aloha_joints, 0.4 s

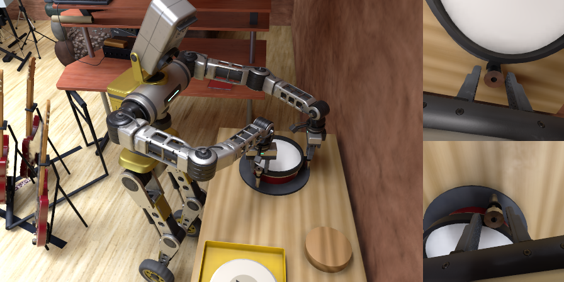R joints 84 8 -94 81 85 -84 140, 446 27 110, 0 0 -100, -92 -39 0, 40. L joints 79 19 -79 45 -103 88 -138, 602 196 109, 0 0 -100, -29 96 0, 40. Torso joints 448. Base. Camera 691 -867 1060, -34 67 -66, 91 42 -3
[1.380, 0.335, -1.372, 0.791, -1.795, 1.536, -2.401, 0.36, 1.462, 0.135, -1.638, 1.407, 1.481, -1.471, 2.448, 0.36, 0.448, 0.000, 0.000, 0.000]

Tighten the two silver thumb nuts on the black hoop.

[1.369, 0.329, -1.340, 0.786, -1.824, 1.551, -1.504, 0.36, 1.476, 0.133, -1.655, 1.405, 1.497, -1.462, 1.552, 0.36, 0.448, 0.000, 0.000, 0.000]
